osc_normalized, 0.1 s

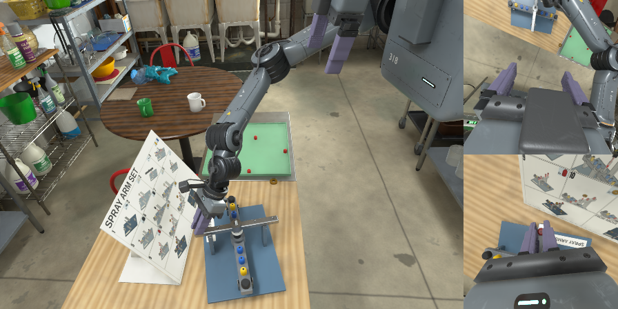R 627 29 985, 47 19 -86, 35 -94 -1, 14. L 306 25 1454, 15 -13 -98, 1 -99 13, 94. Base. Camera 538 587 1687, -4 -78 -63, -99 12 -8

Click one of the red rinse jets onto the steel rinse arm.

[-0.002, 0.000, 0.001, -0.008, 0.001, -0.002, 0.39, 0.000, 0.000, 0.000, 0.000, 0.000, 0.000, -1.00, 0.000, 0.000, 0.000]
